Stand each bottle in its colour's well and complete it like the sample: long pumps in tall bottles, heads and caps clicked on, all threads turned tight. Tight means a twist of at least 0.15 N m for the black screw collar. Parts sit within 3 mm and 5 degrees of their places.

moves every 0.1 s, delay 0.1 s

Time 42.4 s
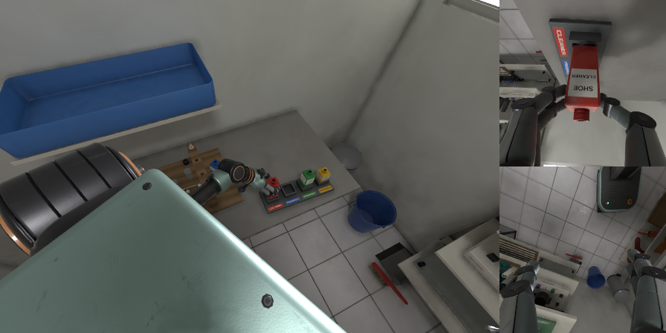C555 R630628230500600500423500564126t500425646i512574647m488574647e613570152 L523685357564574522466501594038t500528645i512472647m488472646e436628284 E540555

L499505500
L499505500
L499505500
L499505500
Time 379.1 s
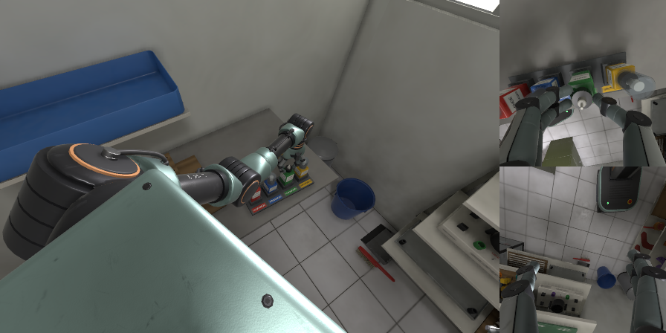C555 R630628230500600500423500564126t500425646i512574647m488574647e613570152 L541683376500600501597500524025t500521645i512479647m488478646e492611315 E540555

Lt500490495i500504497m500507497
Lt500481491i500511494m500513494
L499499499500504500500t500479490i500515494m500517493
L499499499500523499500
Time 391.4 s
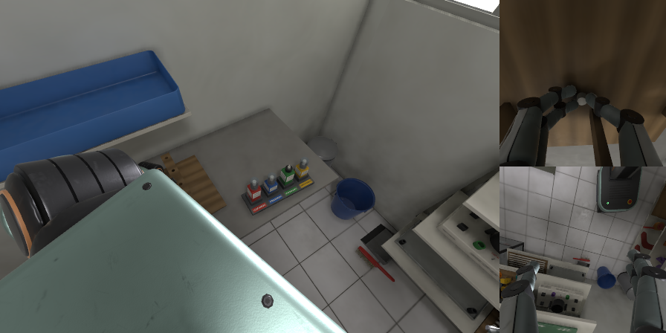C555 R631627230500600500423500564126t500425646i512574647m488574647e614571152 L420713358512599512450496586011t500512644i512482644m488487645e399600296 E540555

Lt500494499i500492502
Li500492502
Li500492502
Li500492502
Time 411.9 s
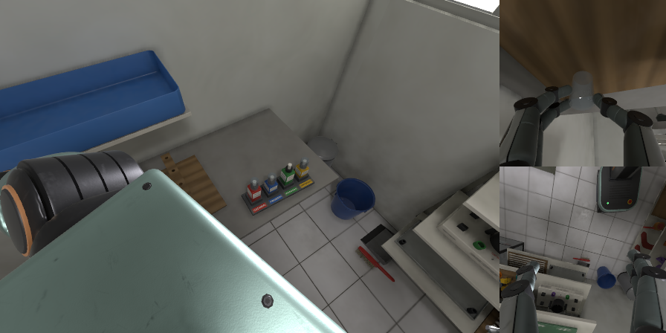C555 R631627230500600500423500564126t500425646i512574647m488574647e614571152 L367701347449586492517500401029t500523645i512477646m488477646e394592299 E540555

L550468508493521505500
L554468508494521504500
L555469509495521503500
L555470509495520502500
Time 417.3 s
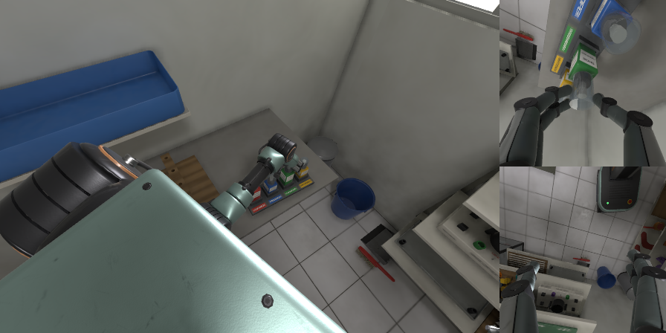C555 R630628230500600500423500564126t500425646i512574647m488574647e613570152 L541676376527588538417501556029t500523645i512477646m488477646e474628292 E540555

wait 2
L499500500
L499502500i500513497m500515495
L499504499
L499504499
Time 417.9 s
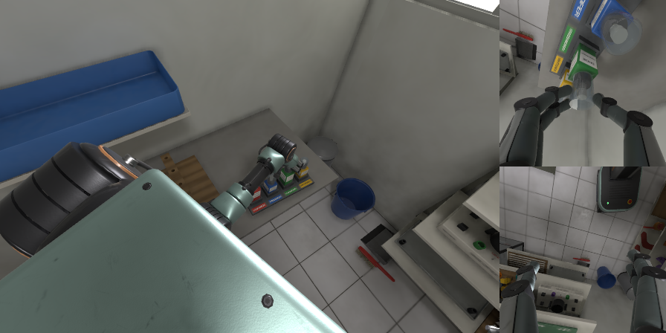C555 R630628230500600500423500564126t500425646i512574647m488574647e613570152 L541677376527588538417501556029t500523645i512477646m488477646e474628292 E540555

L499505499
L499507500
L498507500
hold
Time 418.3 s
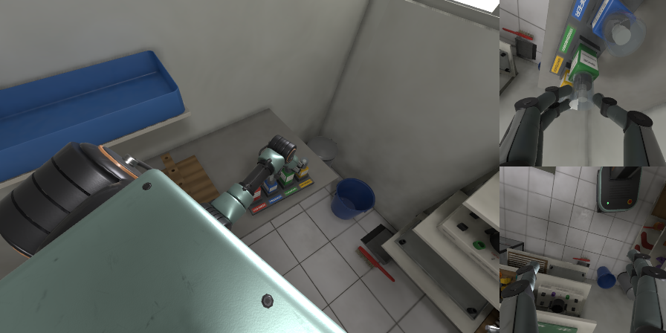C555 R630628230500600500423500564126t500425646i512574647m488574647e613570153 L541678376528588539417501556029t500523645i512477646m488477646e474628293 E540555

L498504500
L498502500
L498500500
hold
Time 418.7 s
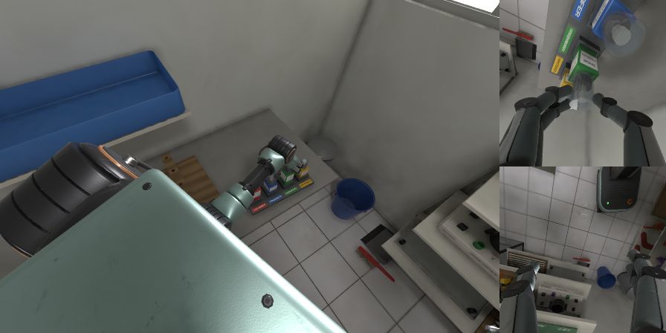C555 R631628230500600500423500564126t500425646i512574647m488574647e613571153 L541678376527588539417501556029t500523645i512477646m488477646e474628293 E540555

L498500499
L498500499
hold
Lt500487495i500510497m500511496
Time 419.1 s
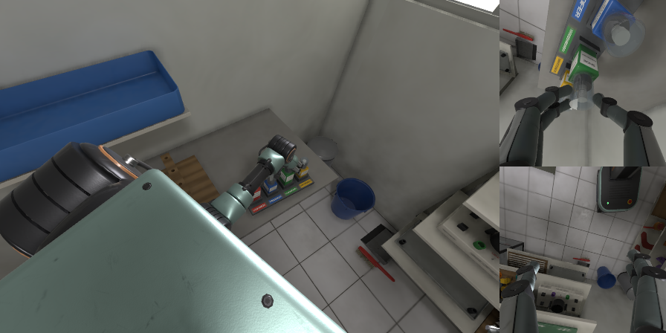C555 R630628230500600500423500564126t500425646i512574647m488574647e613570152 L541678376527588538417501556029t500523645i512477646m488477646e474628292 E540555

Lt500495499i500503499m500504499
L499500500500501500500t500501500i500499500m500499500
Lt500502500i500498500m500498500
L498499499500499499500t500503500i500497500m500497500
L495491496t500504500i500496500m500496500
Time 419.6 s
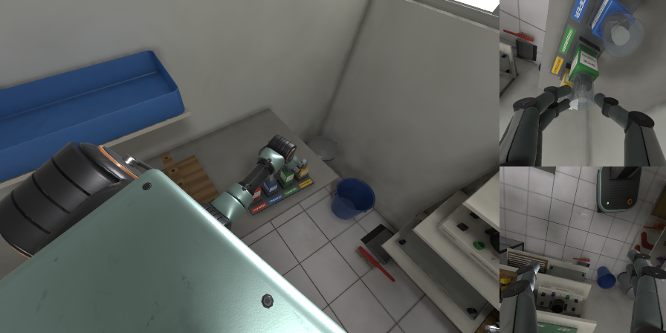C555 R630628230500600500423500564126t500425646i512574647m488574647e613570152 L541678376527588538418501557034t500526645i512475646m488475646e474628292 E540555

L493480492t500512500i500488500m500488500
L493472486i500489500m500489500
L493471481t500508500m500491500
L495474481i500496500
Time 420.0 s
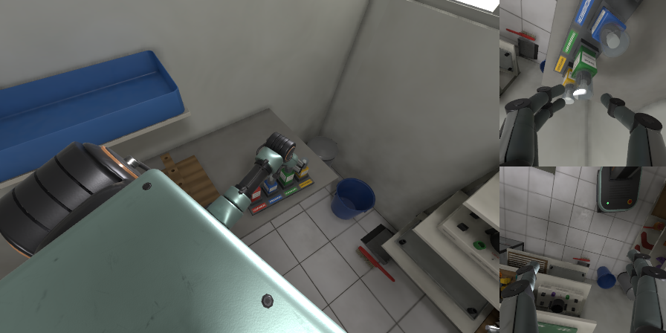C555 R630627230500600500423500564126t500425646i512574647m488574647e613570152 L539669371528588538417502556055t500537645i512465646m488465646e472629289 E540555

L497481485
L499489491
hold
L499499500
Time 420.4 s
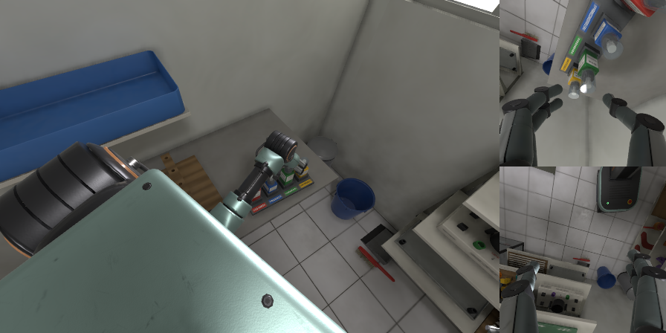C555 R630628230500600500423500564126t500425646i512574647m488574647e613570152 L538663366528588538417502556059t500538645i512462646m488462646e472629284 E540555

hold
L497498499
L487496492
L476493485
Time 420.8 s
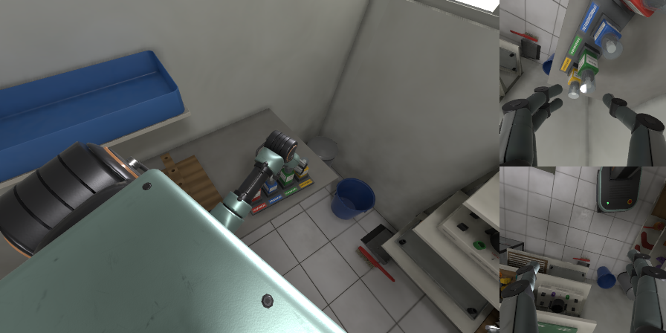C555 R630628230500600500423500564126t500425646i512574647m488574647e613570152 L538662366528588538417502556059t500538645i512462646m488462646e472629284 E540555

L466490480
L461488477
L461489477
L464489478
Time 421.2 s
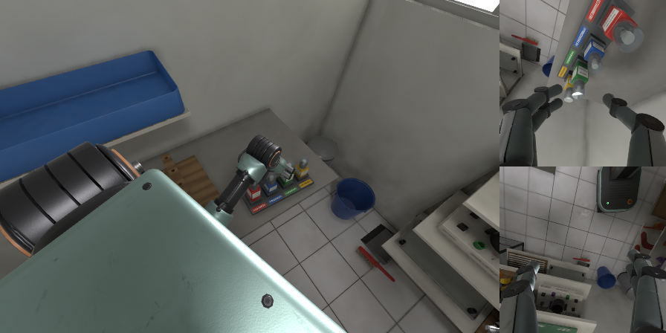C555 R630628230500600500423500564126t500425646i512574647m488574647e613570152 L524658357528588539417502556059t500538645i512462646m488462646e461631278 E540555

L471491483
L477494487
L487497493
hold
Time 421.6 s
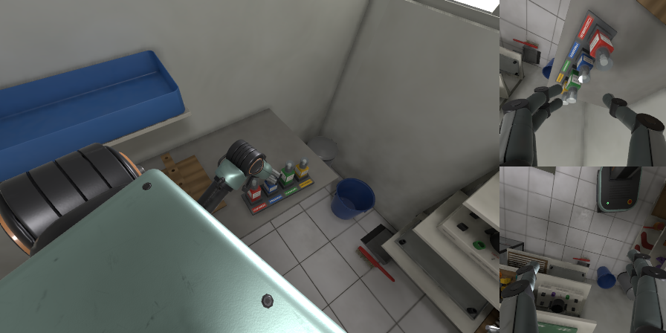C555 R631627230500600500423500564126t500425646i512574647m488574647e613570152 L513655351528588539417502556059t500538645i512462646m488462646e446631274 E540555

L499499500
hold
hold
hold
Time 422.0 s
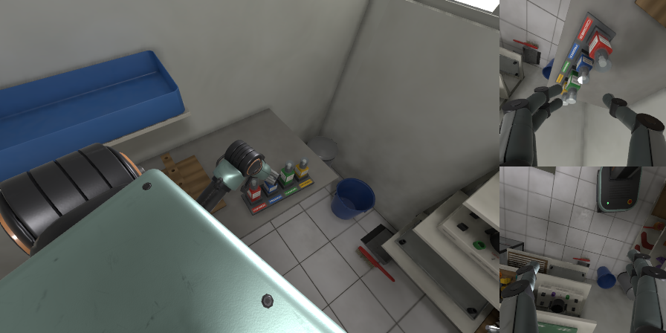C555 R630628230500600500423500564126t500425646i512574647m488574647e613570152 L513655350528588538417502556059t500538645i512462646m488462646e444630274 E540555

hold
hold
hold
hold
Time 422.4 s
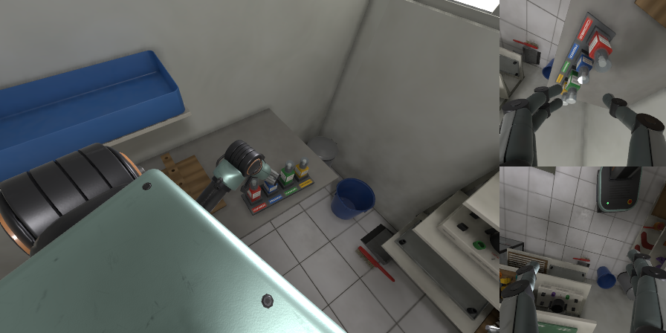C555 R630627230500600500423500564126t500425646i512574647m488574647e613570152 L513655350528588538417502556059t500538645i512462646m488462646e445630274 E540555

hold
hold
hold
hold
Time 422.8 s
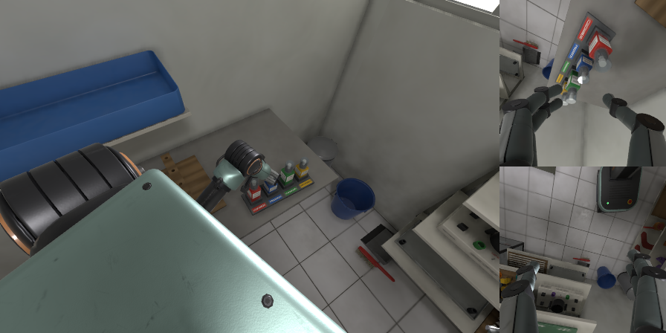C555 R630628230500600500423500564126t500425646i512574647m488574647e613570152 L513655350528588538417502556059t500538645i512462646m488462646e445630274 E540555

done
